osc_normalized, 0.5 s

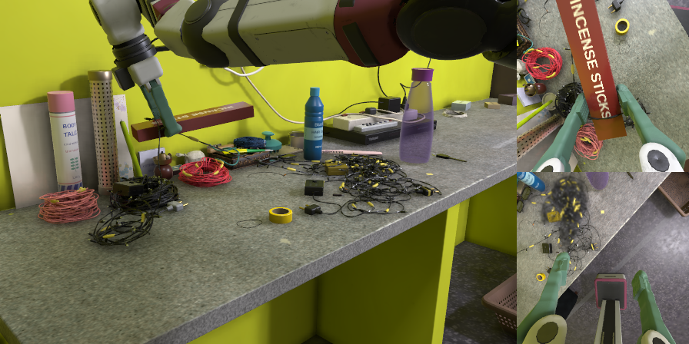R 620 -50 300, 22 12 -97, -31 -93 -18, 100. L 467 557 186, 21 -31 -93, -88 -47 -5, 43. Camera -392 372 355, 96 3 -29, 3 -100 0

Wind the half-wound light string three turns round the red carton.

[0.000, 0.000, 0.000, 0.000, 0.000, 0.000, -1.00, -0.014, -0.036, -0.039, -0.158, 0.197, 0.500, 0.33]
